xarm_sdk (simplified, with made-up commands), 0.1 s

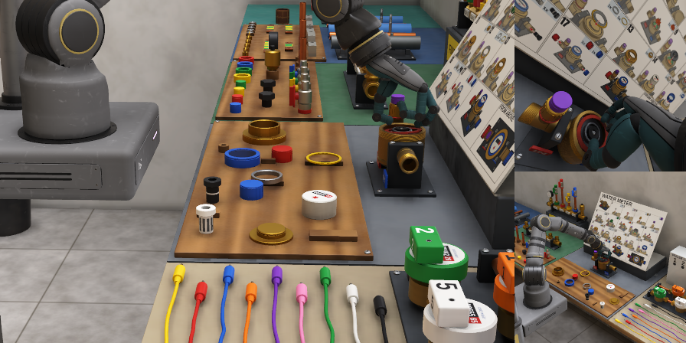R 573 -8 905, 0 0 -100, 94 -35 0, 19, tips 14 17 90, 14 61 91, 5 36 62. Base. Camera 389 -1261 1264, -3 95 -32, 100 3 0
arm.set_servo_cartesian([573.1, -7.6, 905.2, -179.9, 0.2, 69.4])
arm.set_gripper_position(204)
arm.move_thumb(13.6, 16.8, 90.4)
arm.move_index(13.9, 61.4, 91.2)
arm.move_middle(5.5, 36.2, 62.0)
base.move(0.0, 0.0, 0.0)

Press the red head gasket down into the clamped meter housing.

arm.set_servo_cartesian([572.7, -7.6, 903.7, -179.8, 0.2, 69.4])
arm.set_gripper_position(202)
arm.move_thumb(13.6, 17.0, 90.5)
arm.move_index(14.0, 61.9, 91.1)
arm.move_middle(5.5, 36.3, 61.4)
